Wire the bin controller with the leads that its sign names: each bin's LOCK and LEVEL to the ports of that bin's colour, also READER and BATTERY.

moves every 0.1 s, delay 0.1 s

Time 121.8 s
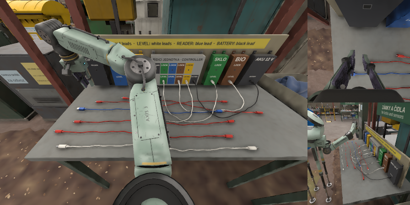C542 R408575374500598520600500500021e487539326 E500542

B497538500
B498536499
B499533500
B498530500
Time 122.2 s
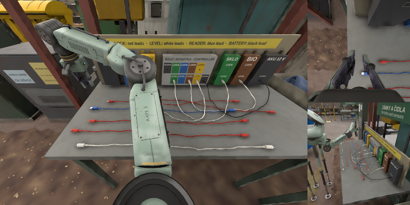C542 R408575374500598520600500500021e487539326 E500542

B498527500
B498524499
B499521499
B499517500
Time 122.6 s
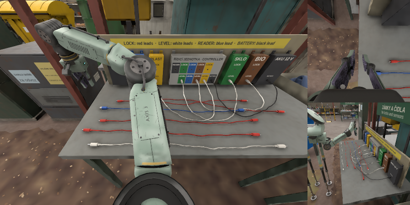C542 R408575374500598520600500500021e487539326 E500542

B500513500
B500509500
B500505500
hold
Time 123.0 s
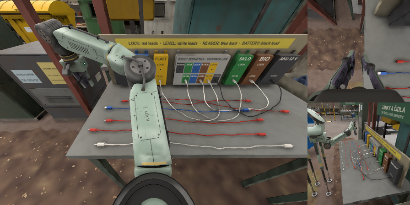C542 R408575374500598520600500500021e487539326 E500542

hold
hold
hold
R508500497500502500500
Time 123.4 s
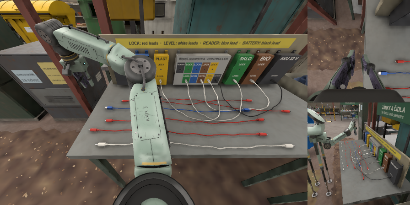C542 R408575374500598520600500500021e487539326 E500542

R518500494500504500500
R531500491499506500500
R541501486499508500500
R549501484499510500500e548505500
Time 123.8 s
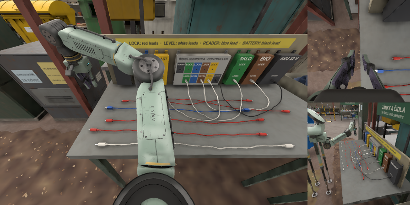C542 R415575371501598520600500494021e496538326 E500542

R552501483498510500500e549506497
R553501483498510500500e549501492
R552501482498511499500e547498487
R552501482498511499500e546500484
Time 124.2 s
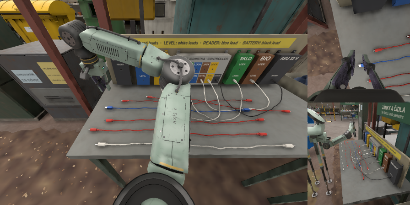C542 R437575364503598519598501480021e518539323 E500542

R554502482498511500500e546502482
R554501483498511500500e546502479
R553501484498511500500e543502476
R554501484498511500500
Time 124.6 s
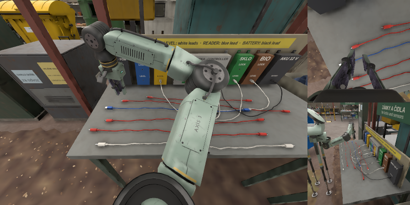C542 R460576356506598517593501464021e538540315 E500542

R553501485498510500500e540504470
R553501485498510500500e538499465
R554501485498511499500e536501463
R554501485498511500500e533506464
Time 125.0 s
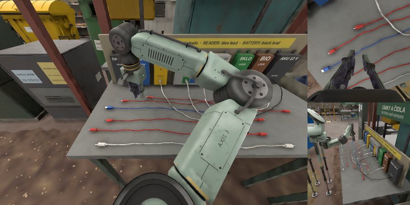C542 R483576348507599514587501450021e556541301 E500542

R553501486499511500500
R553501486499511500500
R554501485498511500500e526506457
R553501485498510500500e522503455
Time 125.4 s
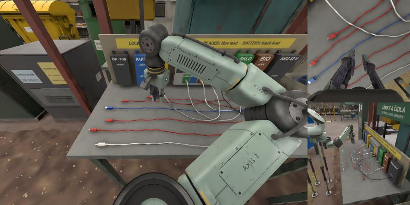C542 R507577341509599512577501436021e571545284 E500542

R551501483499510500500e517498451
R552501482499511500500e513494447
R551500481499510500500e511501453
R550501480499510500500e507501454
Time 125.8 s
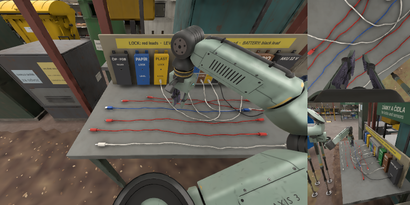C542 R530577334510599509566500425021e578545262 E500542

R551501480499511500500e503497453
R551500479499511500500e502500457
R551501480499510500500e503508464
R551502480499510500500e498502465
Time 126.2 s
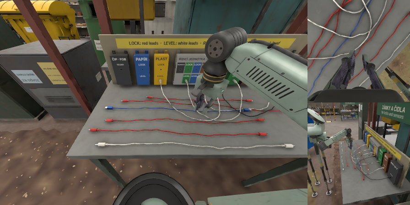C542 R552577324510599506553500415021e580546242 E500542

R550501480499510500500e493494465
R551500480500511500500e494497470
R551500481500510500500e497503478
R550501482500510500500e499506484
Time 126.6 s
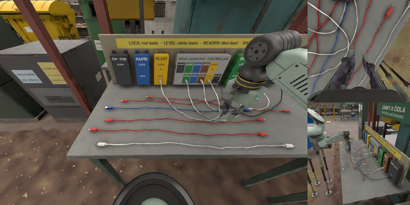C542 R575578315510599504539500408021e579546227 E500542

R551501483499510500500e499505488
R551501483499510500500e499503492
R551501483500511500500e500504495
R552501483500511500500e501504498
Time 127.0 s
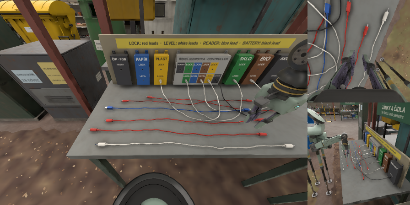C542 R597578306509600502525500403021e578548221 E500542

R552501483500510500500e502503502
R551502484500510500500e502501505
R550502484500510500500e503502508
R543503487500509500500e503501509
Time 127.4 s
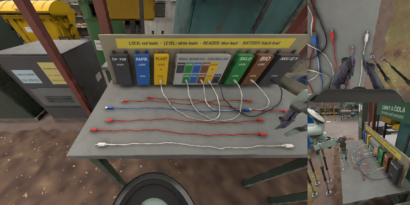C542 R619579298507600501509500400021e579550222 E500542

R532504491500507500500
R517504496
R507504499
hold
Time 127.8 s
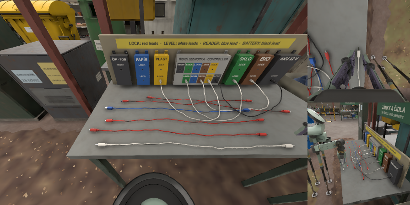C542 R634581293506600500498500400021e580551225 E500542

hold
hold
hold
R495507501500501500500
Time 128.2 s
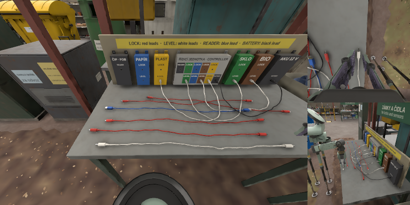C542 R634581293507600500499500400021e580551225 E500542

R490514501
R486522501
R485526501500501500500e497504485
R489526501e495496488
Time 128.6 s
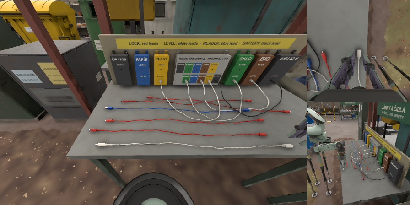C542 R630587294507600500498500400021e580554221 E500542

R495522500500500500500e497500492
R499515500
R500508499
R500503500
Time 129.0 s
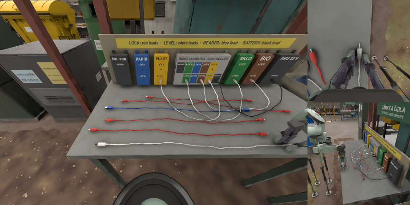C542 R627596294507600500497500400021e579554217 E500542

R500502500
R500502500500500500479
hold
hold
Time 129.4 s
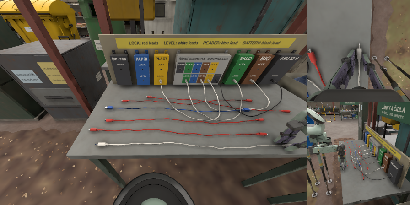C542 R627596294507600500497500400020e579555217 E500542

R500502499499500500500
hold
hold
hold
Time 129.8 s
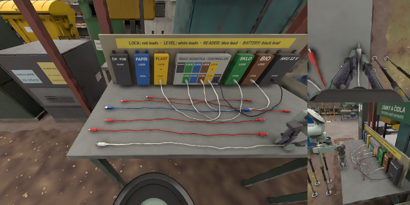C542 R627597294507600500497500400012e579555217 E500542

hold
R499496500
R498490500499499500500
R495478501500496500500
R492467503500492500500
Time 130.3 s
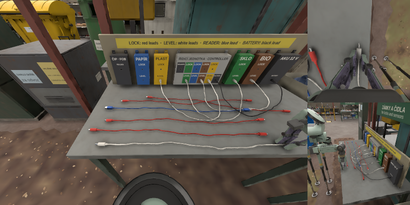C542 R627595294507600499497499400012e579554218 E500542

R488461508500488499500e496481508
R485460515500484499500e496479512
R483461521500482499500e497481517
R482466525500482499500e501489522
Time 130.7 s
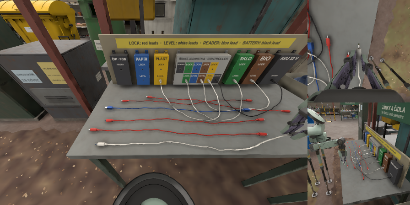C542 R622579298508600501515500401013e577547221 E500542

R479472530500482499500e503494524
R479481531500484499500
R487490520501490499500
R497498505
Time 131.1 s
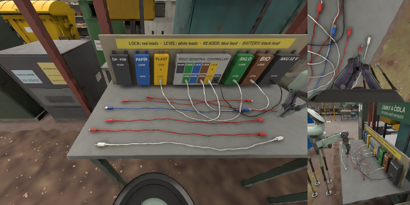C542 R613567310509599504541499409000e578543231 E500542

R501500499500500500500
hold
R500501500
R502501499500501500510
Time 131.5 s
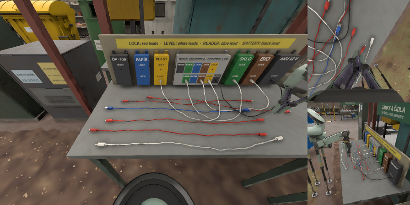C542 R612566312510599504543499410000e578543232 E500542

R506504497500502500506
R513509494500504501510
R522515490500507502500
R528520487500509502514
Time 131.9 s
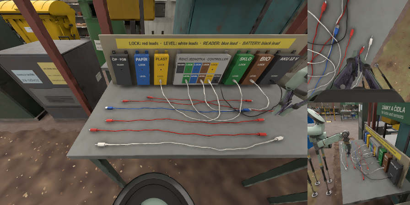C542 R615568310509599504540500409002e579544232 E500542

R530521486500509501500e503509496
R529521487499509501507e502507498
R525519489499508501500
R518515493500506500500
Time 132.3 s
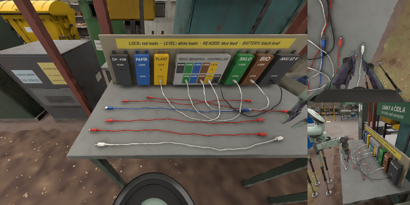C542 R628577304507600502527500404019e580548231 E500542

R509509496
R503504498
R500502500500500500500
hold
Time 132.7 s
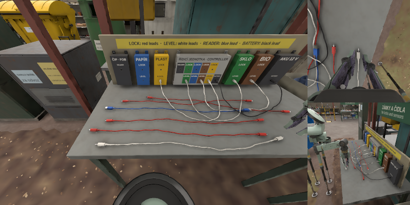C542 R633582302507600502522500403021e581551230 E500542

hold
R500499500
R498502500
R494508499
R489515498
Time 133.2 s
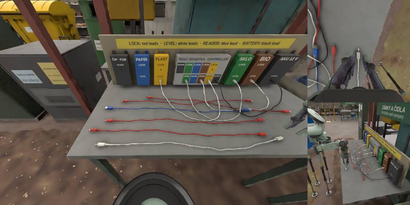C542 R632582302507600502522500402021e581551230 E500542

R485522497
R485525497e499510483
R490524498
R496520499500500500500
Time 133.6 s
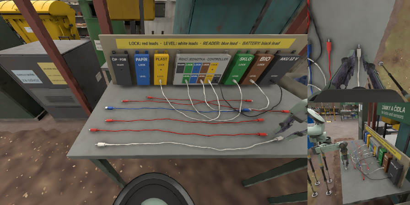C542 R627591301507600502522500402021e581555224 E500542

R500513499
R500507500
hold
hold
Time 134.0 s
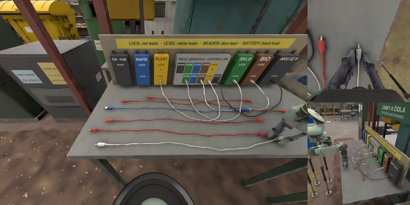C542 R626597301507600502522500402020e581559222 E500542

R500501500500500500479
hold
hold
hold
hold
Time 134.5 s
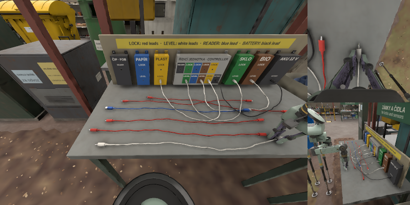C542 R626597301507600502522500402012e581559222 E500542

hold
hold
R500500500
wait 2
R499495500
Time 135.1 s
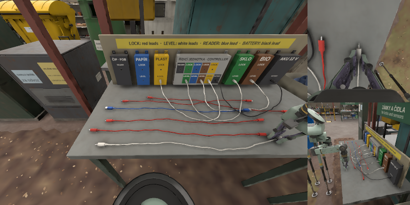C542 R626597301507600502522500402011e581559222 E500542

R498488500
R495477500500497500500
R491467502500493500500e496483504
R487459509500488499500e496478510
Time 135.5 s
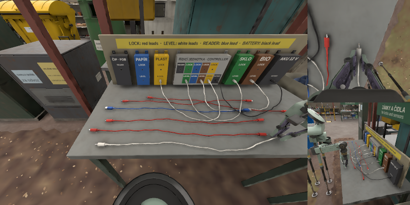C542 R624590301507600502525500403011e581556222 E500542

R484457515500485499500e496477515
R481457522500484499500
R480459526500484499500
R479460529501483498500
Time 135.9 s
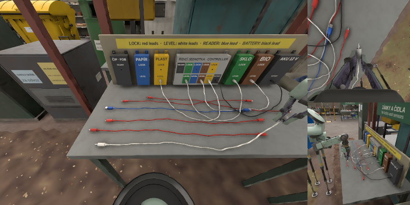C542 R617571308508600504546500411011e579547228 E500542

R478463531501483498500e498489530
R475471534501484499500e500495534
R473481537501484499500e501500535
R471491540501484499500
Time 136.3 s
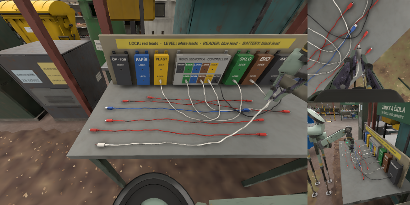C542 R607556323509599507567500426011e579542242 E500542

R469498542502483499500
R468500544502483499500
R469500543502484499500
R469501543502484499500e492498532
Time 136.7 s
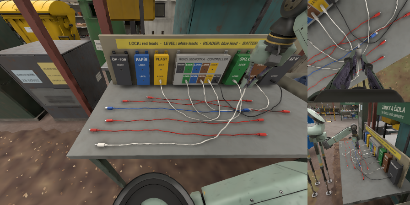C542 R593555342508599511584500445011e578542257 E500542

R469502543502484499500e490498531
R469506542502483499500e491502531
R471512540502483499500e493507529
R472521538502484500500e495512525
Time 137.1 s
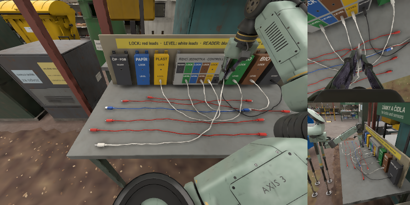C542 R580557361506599515595499468011e574542272 E500542

R474529536502484500500
R476533533503484500500
R479535530503485500500
R485535524502489500500e500518514
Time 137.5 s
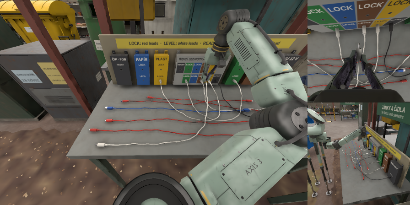C542 R569570376502598519600500492011e573549283 E500542

R490535520501493500500e500517511
R496527516501496500500e500514508
R499520512
R500511509
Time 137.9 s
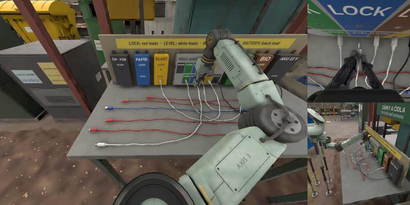C542 R565583385500598521600500502011e573557288 E500542

R500504507
R500501505
hold
R500500501
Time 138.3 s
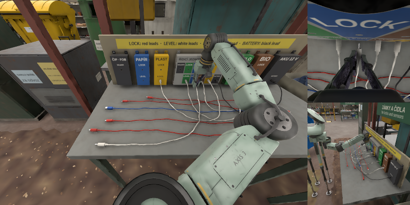C542 R565586387500598521600500502011e572558291 E500542

R500499500
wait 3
R499499502
R499499503
R499500503
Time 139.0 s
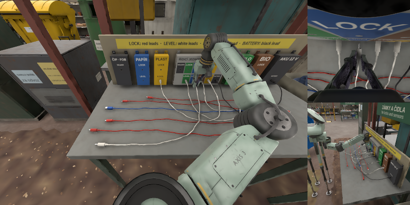C542 R565585388500598521600500501011e571558291 E500542

R500500503
R500500504
R500499505
R500496505
